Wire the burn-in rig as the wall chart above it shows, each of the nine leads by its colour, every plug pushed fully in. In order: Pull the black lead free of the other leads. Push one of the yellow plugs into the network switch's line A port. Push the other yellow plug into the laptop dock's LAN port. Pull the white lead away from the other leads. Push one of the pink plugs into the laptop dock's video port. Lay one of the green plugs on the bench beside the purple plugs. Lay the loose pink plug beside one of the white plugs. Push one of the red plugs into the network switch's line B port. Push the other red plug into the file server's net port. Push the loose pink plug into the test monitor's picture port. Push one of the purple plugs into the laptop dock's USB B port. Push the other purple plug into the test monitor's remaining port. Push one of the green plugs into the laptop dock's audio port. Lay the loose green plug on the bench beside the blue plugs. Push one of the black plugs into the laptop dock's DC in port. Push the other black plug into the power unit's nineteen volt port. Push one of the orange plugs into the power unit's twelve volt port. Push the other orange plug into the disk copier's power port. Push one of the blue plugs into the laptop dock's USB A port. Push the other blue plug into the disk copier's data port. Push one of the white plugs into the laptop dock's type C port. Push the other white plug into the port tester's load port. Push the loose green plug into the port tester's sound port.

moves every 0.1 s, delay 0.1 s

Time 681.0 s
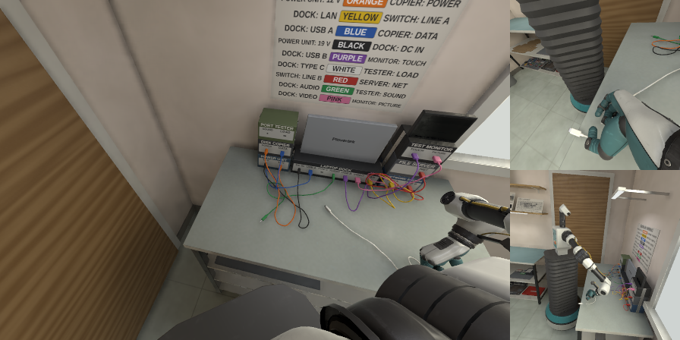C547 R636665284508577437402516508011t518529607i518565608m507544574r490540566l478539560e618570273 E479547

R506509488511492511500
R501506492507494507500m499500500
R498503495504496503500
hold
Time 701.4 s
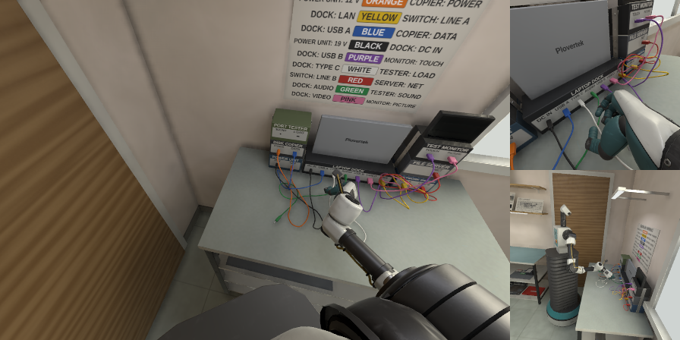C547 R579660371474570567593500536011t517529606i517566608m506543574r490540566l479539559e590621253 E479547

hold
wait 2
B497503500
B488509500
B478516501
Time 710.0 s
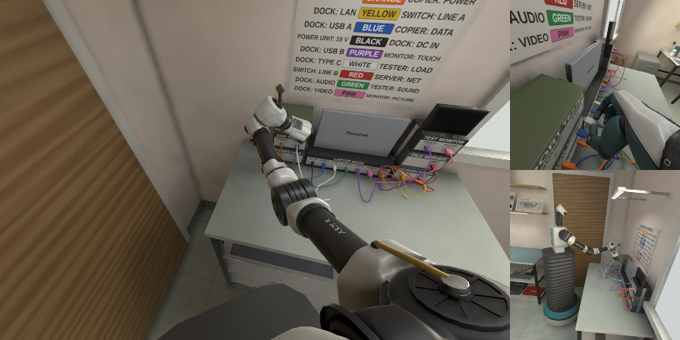C548 R546626409514588546598495478002t518534607i518557609m507545563r490542556l478542551e525602314 E479547

hold
hold
R500498499
hold
R501498500
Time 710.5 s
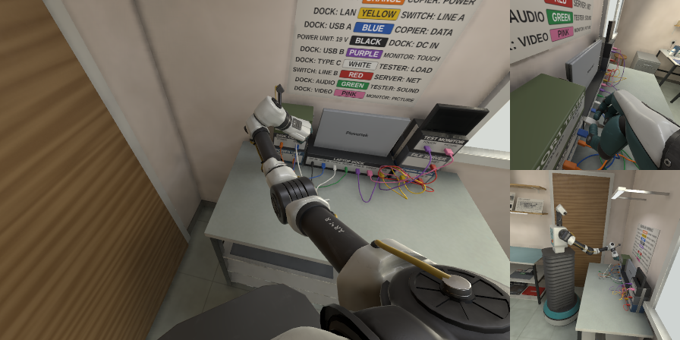C547 R546626409515588546597495478002t518534607i518557609m507545563r490542556l478542551e524601315 E479547

R502497502499498501500
R503497504498497501500
R503497505
R502498505
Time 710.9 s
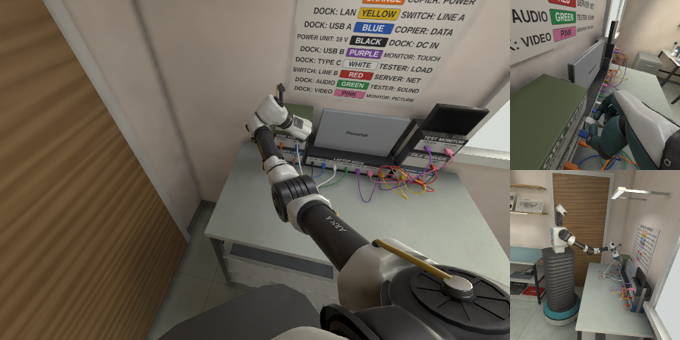C547 R547626411513588545598496480002t518534607i518557609m507545563r490542556l478542551e525599315 E479547

R501498504
R500498503
hold
hold
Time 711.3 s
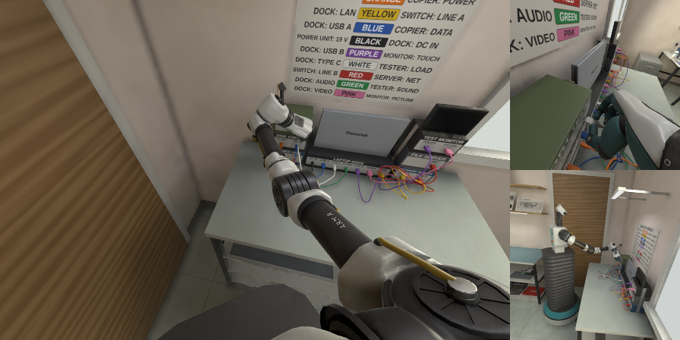C547 R548626413513589544598496480002t518534607i518557609m507545563r490542556l478542551e525597318 E479547

R501497503
R503497504
R504496506
R503497508
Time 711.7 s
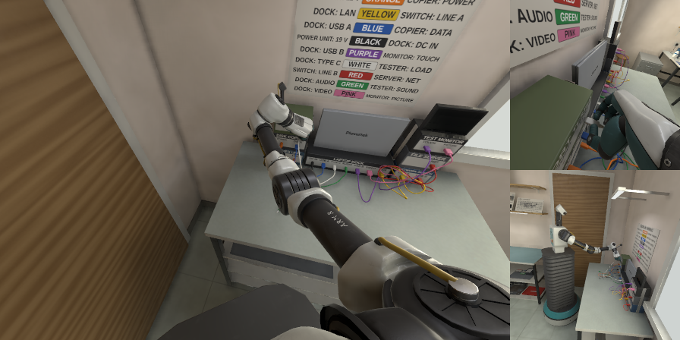C547 R548626414513589544598496480002t517534607i518557609m507545563r490542556l478542551e525596318 E479547

R502497510
R502498510
R501497508
hold
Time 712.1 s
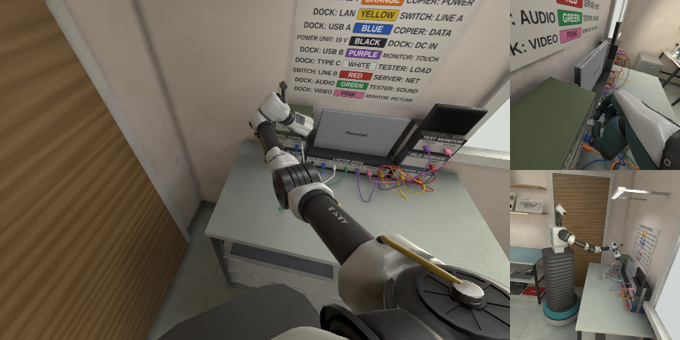C547 R549626416513589544598496480001t513535606i518557609m507545563r490542556l478542551e525593321 E479547

hold
hold
hold
hold
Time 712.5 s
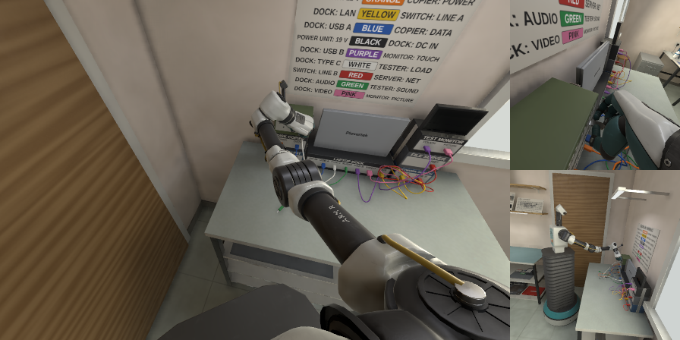C547 R549626417513589544598496481001t513535606i518558609m507545563r490542556l478542551e525592321 E479547

R500498500
R500498497
R500498497500500500500t509522486r500501499
hold
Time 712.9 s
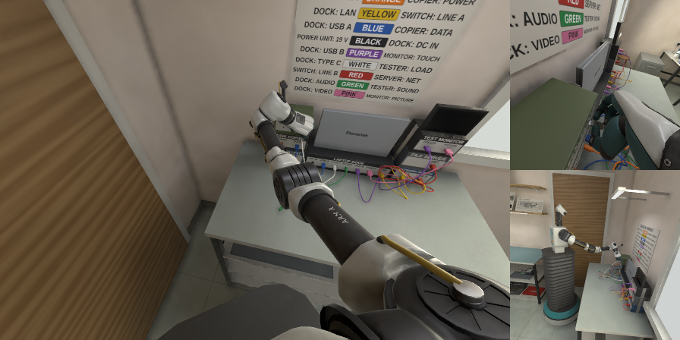C547 R549626416512589545598496481001t514535607i518557609m507545563r490542556l478542551e526593320 E479547

hold
R500498498
hold
hold
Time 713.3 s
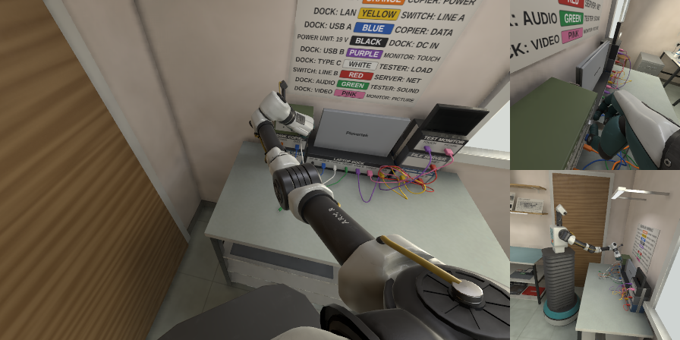C547 R549626415512589544598496481002t517534607i518557609m507545563r490543556l478542551e526593319 E479547

R496500494499499499500
R490503487498497498500
R483507478497494498500
R476510471496491497500
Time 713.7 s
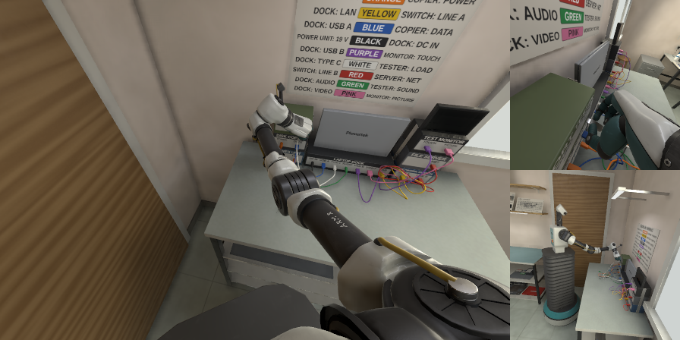C548 R546627412512589543599494484002t520534608i518556608m507545563r490543556l478542551e525596317 E479547

R469514467494487495500
R463518466493483494500t502524483i504481487
R460522472493479494500t502526480i502487494
R460523480493477495500t501519488i500496506
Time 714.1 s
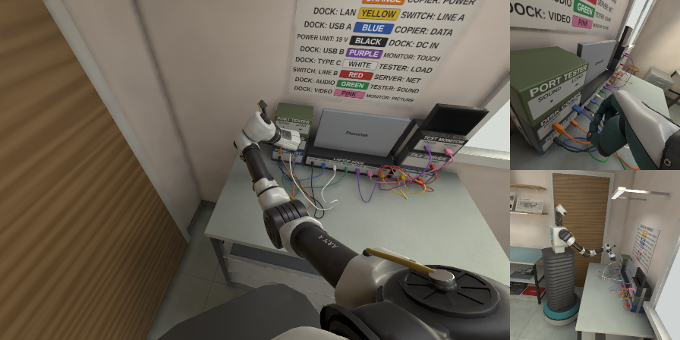C547 R533635399510592537599487506000t520539607i522542595m507544563r490543556l478542551e521611305 E479547

R462524488493476495500t501519488m500500501r500500501
R470519494495480497500t499509495i498504509m500500502l501499501
R485509498498490499500t498504497i497509510m500499505r500499504l501498504
R496501499500497500500t499504497m500499507r500498506l501498505
